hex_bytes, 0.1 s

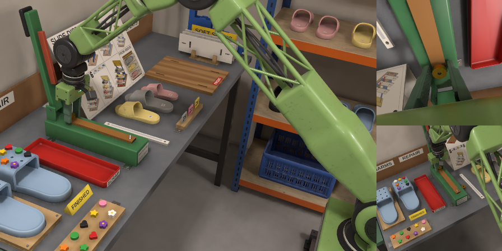R -294 764 1167, -8 100 3, -38 0 -92, 34. Camera 834, 5 54 84, 100 -10 0

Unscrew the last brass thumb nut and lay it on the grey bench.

8018028058268019C1AD2
